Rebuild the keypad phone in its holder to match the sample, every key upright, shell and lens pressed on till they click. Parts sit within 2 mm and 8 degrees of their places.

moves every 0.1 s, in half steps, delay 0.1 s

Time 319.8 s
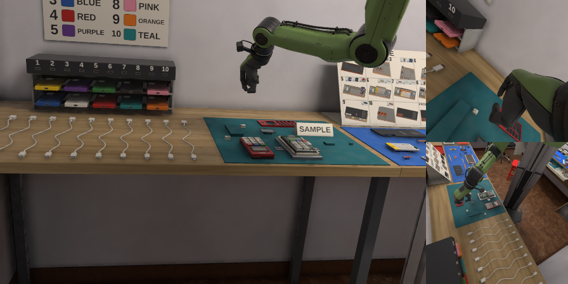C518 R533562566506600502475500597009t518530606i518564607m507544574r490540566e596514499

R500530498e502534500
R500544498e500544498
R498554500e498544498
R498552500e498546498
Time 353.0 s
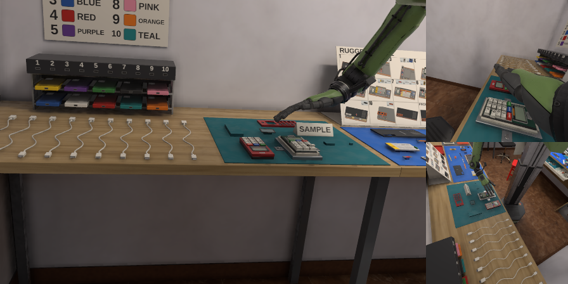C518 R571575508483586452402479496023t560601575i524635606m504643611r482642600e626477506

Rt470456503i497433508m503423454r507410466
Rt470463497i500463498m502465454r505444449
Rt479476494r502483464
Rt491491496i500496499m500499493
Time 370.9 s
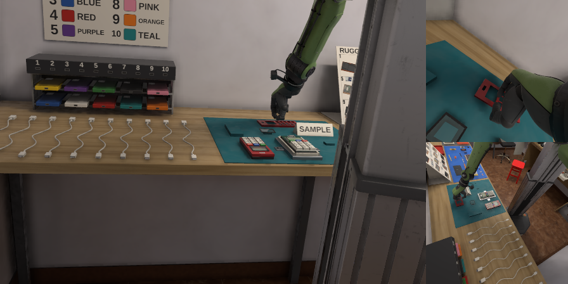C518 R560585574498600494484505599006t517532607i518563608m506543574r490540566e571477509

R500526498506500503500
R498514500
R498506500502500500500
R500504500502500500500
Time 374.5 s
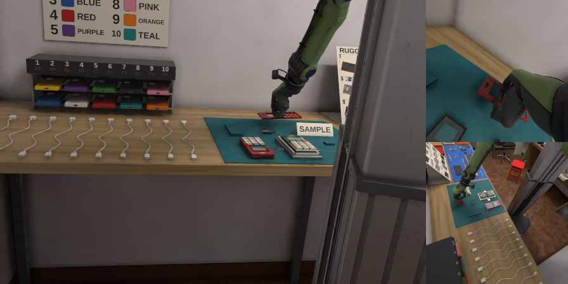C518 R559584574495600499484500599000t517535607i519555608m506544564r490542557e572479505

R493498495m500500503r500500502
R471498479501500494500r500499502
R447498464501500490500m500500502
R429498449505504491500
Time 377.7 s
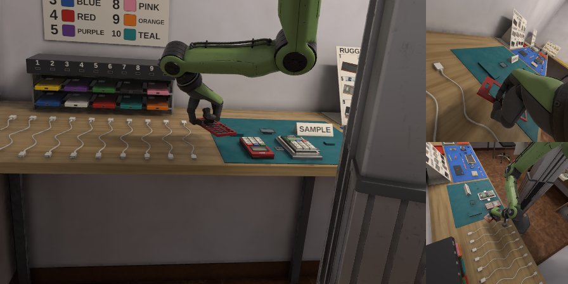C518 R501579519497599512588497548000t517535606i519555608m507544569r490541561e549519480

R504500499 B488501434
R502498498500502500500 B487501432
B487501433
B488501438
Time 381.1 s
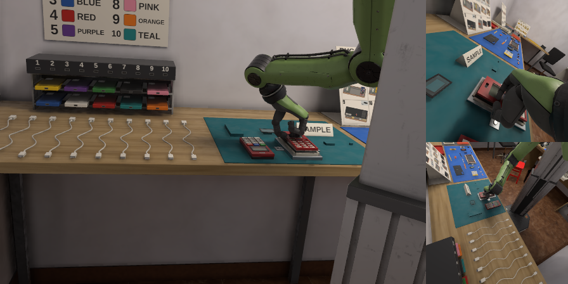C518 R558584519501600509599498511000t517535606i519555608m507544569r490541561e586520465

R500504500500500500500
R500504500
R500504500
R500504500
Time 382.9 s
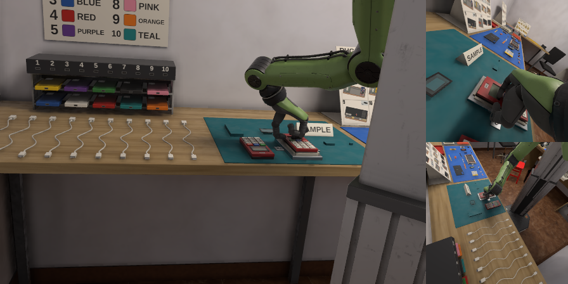C518 R558586519501600509599498511005t517532606i518561608m507544571r490540564e585520465

Rm500500502r500500501
Rm500500502
hold
R500498500t500496500i499504499
R500490498t499488500i498512499
R503484496502500498500
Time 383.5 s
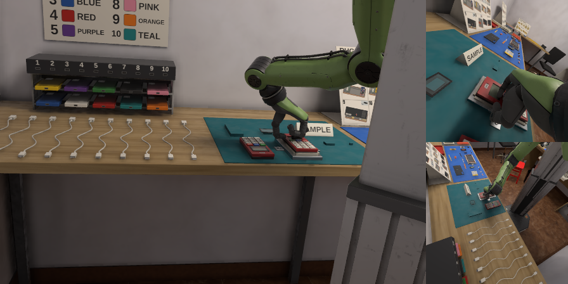C518 R558585519501600509599498511008t517530606i518564608m507544574r490540566e585520465

R513488496508498501500t499492501i499508500
R525496498514498504500t500497500
R529500496515498506500
R525502496513496506500
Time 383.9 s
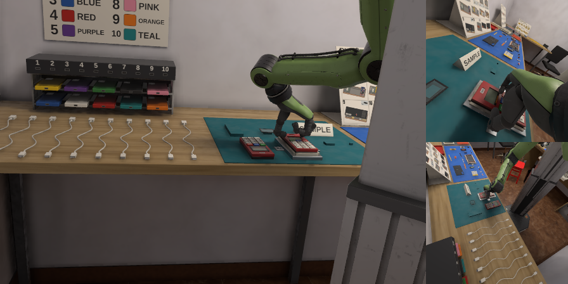C518 R562583519500599516599498512023t516520606i516574608m507544574r490540566e590519464

R516504498
R504508501
R500512500
R498514500498500500500
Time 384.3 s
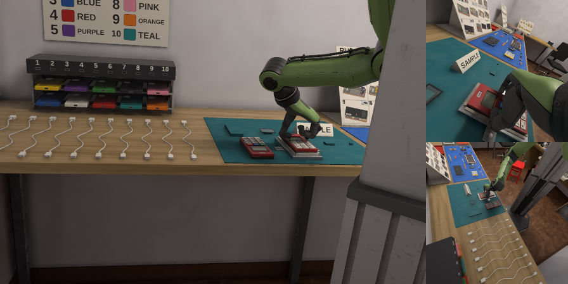C518 R565585519497598520599500514023t517520606i516574608m507544574r490540566e596517462

R498510502498500500500
R498510502498500500500
R500510502
R500510502498500500500t500499501i500499501
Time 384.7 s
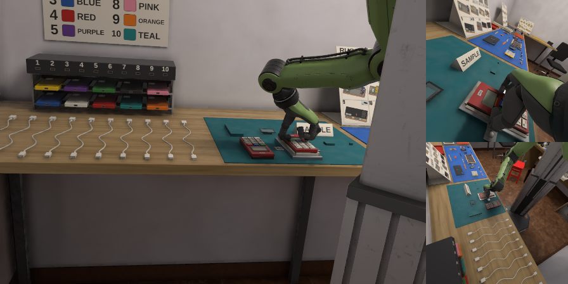C518 R564586519497598519599500514023t517521605i516575607m507544574r490540566e594517463

hold
R502508502t500498502
R502502502500500500500
R502496502502500500500t499498502i499498501
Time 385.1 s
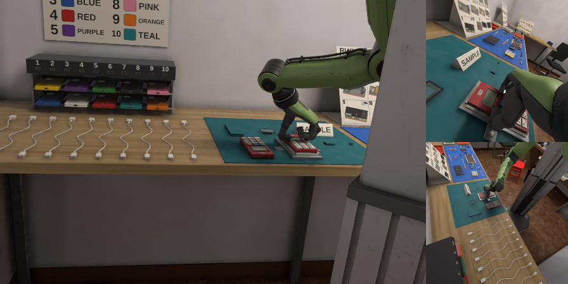C518 R564586519497598518599500514023t517521605i517575607m507544574r490540566e594518463

R500490502504500501500t499497502i500498502
R500482500506500501500i500499501
R503478496506500501500t500499500
R503480496504500501500t500501499i500501499
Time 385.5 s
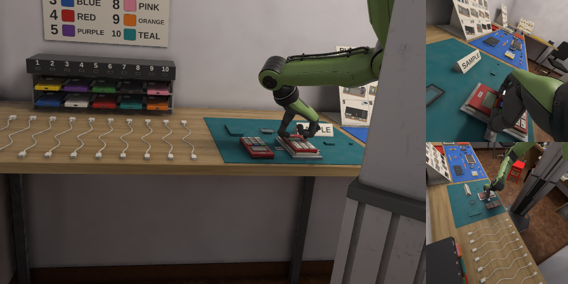C518 R564583519496598521599501514024t516519608i516573609m507544574r490540566e596517463

R500486498
hold
R500500500500500500500
hold
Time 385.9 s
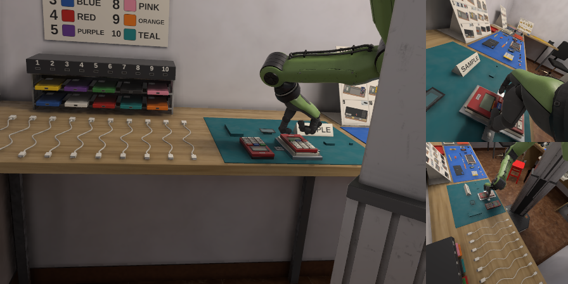C518 R564581519496597523599500514024t516520607i516574608m507544574r490540566e597516463

R500500500
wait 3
R488492525495500495500t500497500i500504500
R476482551490500488500t500495501
R465476572482502487500
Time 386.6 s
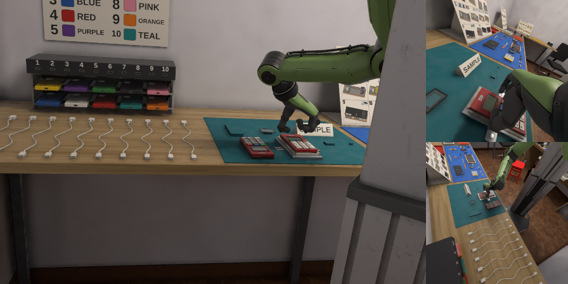C518 R563580522499598520599498514026t516519607i516576608m507544574r490540566e595516464

R462476579477504489500
R461474583475504492500
R464470582474506496500
R466472576476508500500i499501500
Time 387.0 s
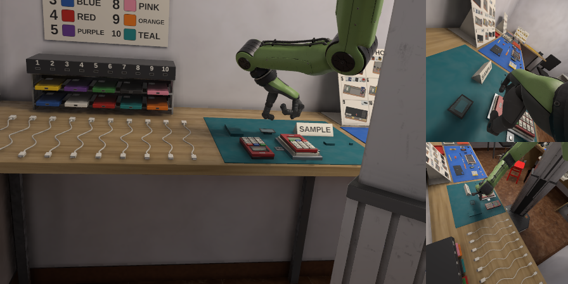C518 R555575538507600503599493512030t516515608i516578608m507544574r490540566e577516478

R472476569477510505500
R480480552483508506500
R486484536491504507500
R493492517495502503500
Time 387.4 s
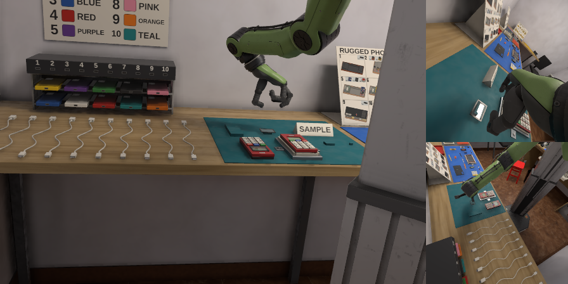C518 R549570551504599487600497507031t516515608i516579608m507544574r490540566e559508492

hold
R500500500
hold
R500502500
R500510500e502512498
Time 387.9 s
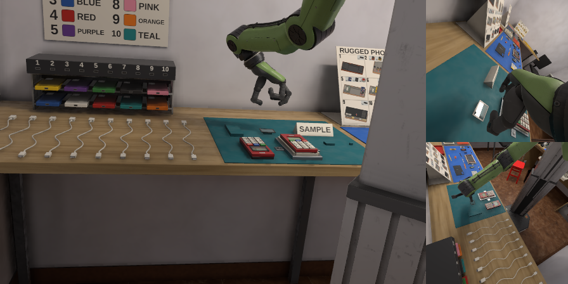C518 R548569552502599486600499506031t516515608i516579608m507544574r490540566e556506495

R500526500e502528498
R498540500e500542500
R498550502e498546500
R498552500e498546500
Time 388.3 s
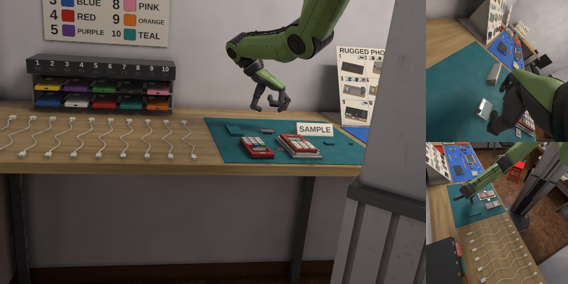C518 R548576552502599486600499506031t516515608i516579608m507544574r490540566e556511494

R500546500e500546500
R500534500e502540500
R500516500
hold
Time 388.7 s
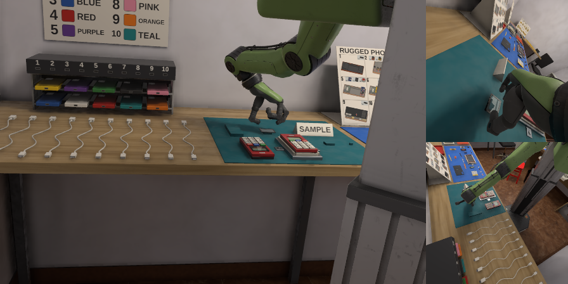C518 R548585552502599486600499506031t516515608i516579608m507544574r490540566e556521495

hold
hold
hold
hold
hold
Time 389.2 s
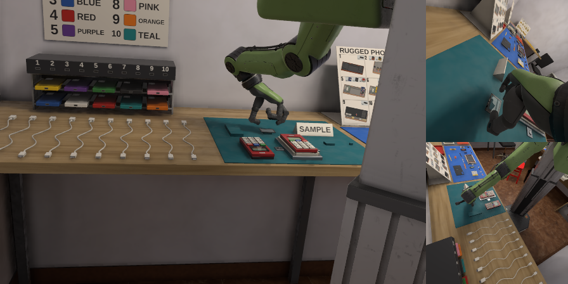C518 R548585552502599486600499506031t516515608i516579608m507544574r490540566e556521495

hold
R498514500502500502500
R498526502
R500526502500500502500
R502518500500500502500
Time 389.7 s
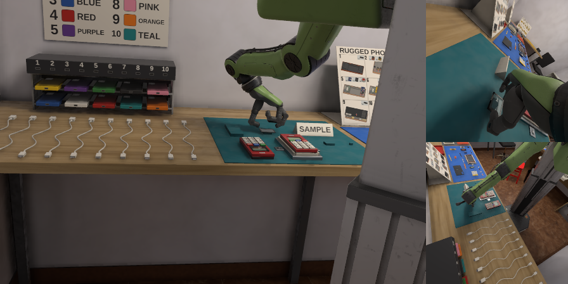C518 R548587552501599487600500506031t516515608i516579608m507544574r490540566e555521494

hold
R500502500
R500500500
hold
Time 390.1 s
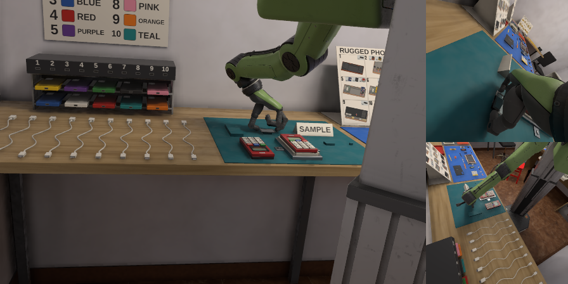C518 R548590552500599487600501506031t516515608i516579608m507544574r490540566e554521494

Rt500503499i501496500
Rt500504499i501495500
Rt500504499
Rt500504500i500499500
Rt500502499i500498499r500500499
Rt500504499i500496499m500500497r500500497
hold
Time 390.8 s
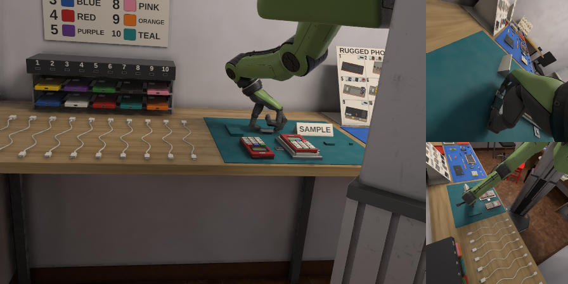C518 R548590552500599487600501506026t516519607i516575608m507544574r490540566e554521494

Ri501496499m500500497r500500497
Rm500500497r500500497
Rt501504499m500500497
Rm500500497r500500497
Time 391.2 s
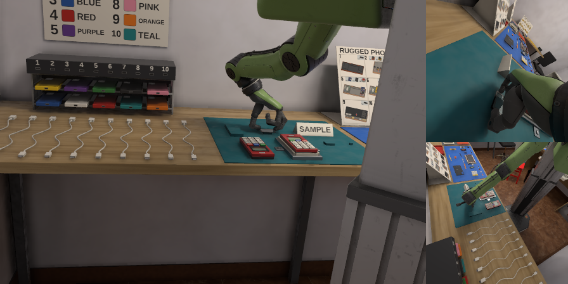C518 R548590552500599487600501506024t516519606i517574607m507544570r490540562e554521494

hold
R500492500t501503500i500497500m500500497r500501498e500492500
R500476500e500476500
R500458500t500504500i500496500m500501497r500501499e502462500
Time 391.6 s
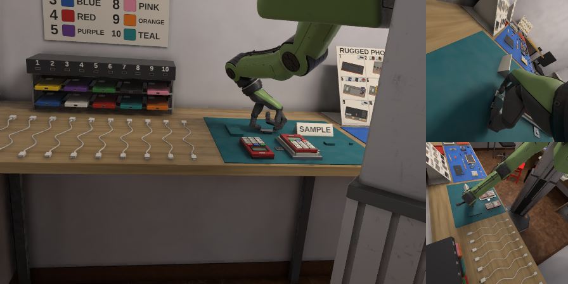C518 R548589552500599487600501506023t517520606i517573607m507544567r490540559e554521494

R500448498e504458499
R500446498i500496499r500501499e504456499
R500452498e502456500
R500458500e500456500
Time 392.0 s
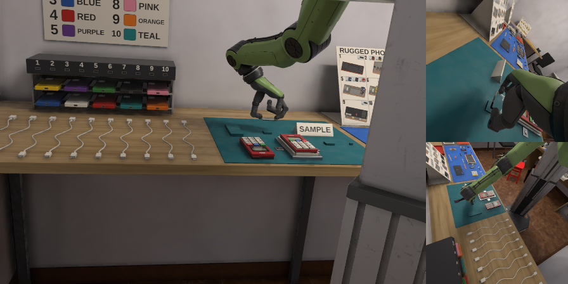C518 R548579552501599487600500506023t516520607i516573608m507545564r490542558e555512494

R500470500e496458499
R500484500e496474499
hold
hold
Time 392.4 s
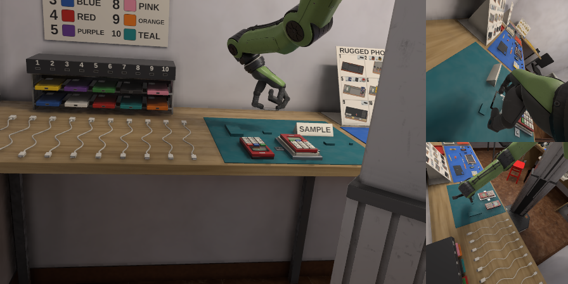C518 R548572552500599487600501506023t516520607i516573608m507545564r490542557e554503494

hold
hold
R512504475505498495500
R524510449510498489500
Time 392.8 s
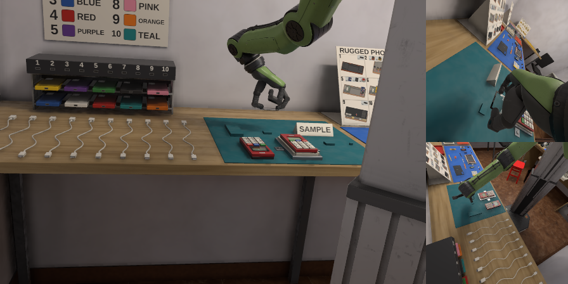C518 R548572552500599487600501506023t516520607i516573608m507545564r490542557e554504494

R535518428516496488500
R542522419519494493500
R545526416519492495500
R544524420518492499500
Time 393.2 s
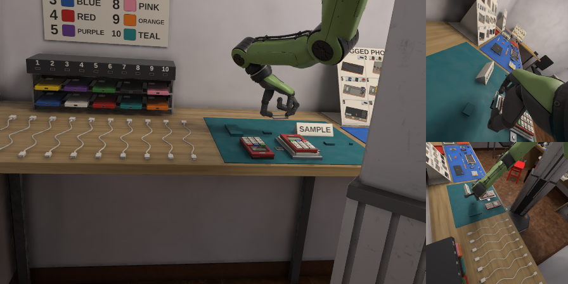C518 R555576539508600498599493509023t516520607i516573608m507545564r490542557e570513482

R534518434514494502500
R521514455508496503500
R508508477504498503500
hold
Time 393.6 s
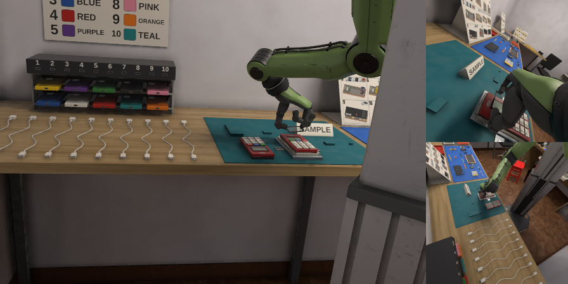C518 R563580526507599509599492513023t516520607i516573608m507545564r490542557e586516470

hold
hold
hold
hold
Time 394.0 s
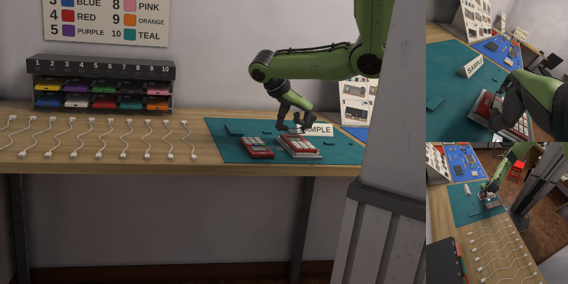C518 R563580525506599510599492513023t516520607i516573608m507545564r490542557e587516469

hold
R500508500
R502516498500498502500
R502518498500498502500
R502514498500500502500
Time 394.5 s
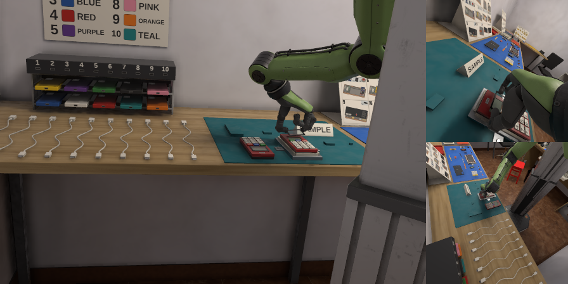C518 R563582525506599509599493514023t516520607i516573608m507545564r490542557e587516469

R500510500
R498508500
hold
hold
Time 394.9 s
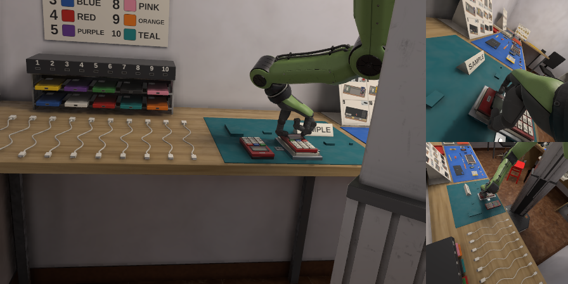C518 R564585525505599509599494514023t516520607i516573608m507545564r490542557e586517468

R498498498500500500500
R499498496
R501502496
hold
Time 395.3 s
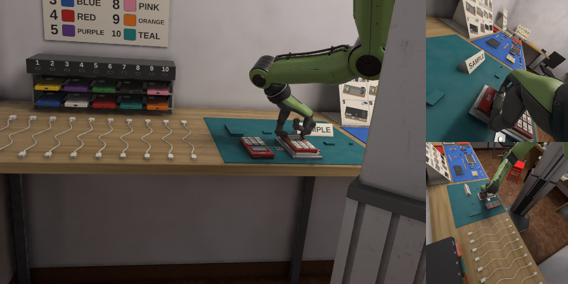C518 R563584524504600509599495514023t516520607i516573608m507545564r490542557e586517468

R500504498
R500504500
hold
R502502498
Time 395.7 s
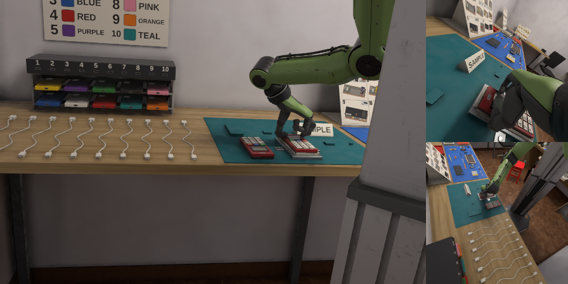C518 R563585524504600509599495514023t516521606i516573608m507545564r490542557e586517468

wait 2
Rm500500501
Rt501500500i500500499m500499505r500499503
Rt499496501i500503500m500500506r500498507
Rt500495501i500505500m500500506r500498508
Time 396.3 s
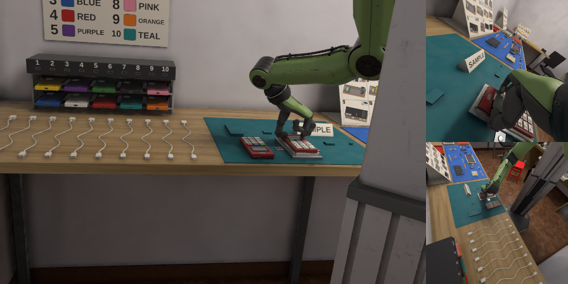C518 R563585524504600509599495514023t516521606i516574607m507544567r490541559e586517468

Rt499494501i499505500m500500506
Rt499494501
R502502500t499493501
R502502500500498500500t499493501
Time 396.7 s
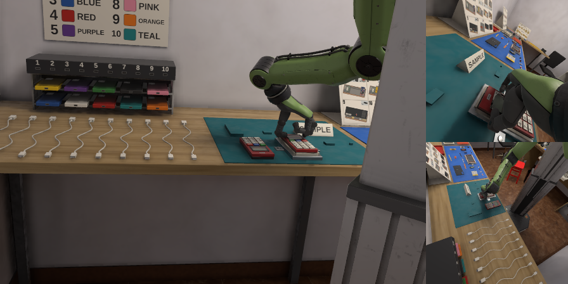C518 R563585524504600509599495514027t516519606i516579607m507544574r490540566e586517468

R502502500t500492501i500499500
Rt500491500
Rt500491500
Rt500491500
Rt500490500
R504498501t501500499i501495500
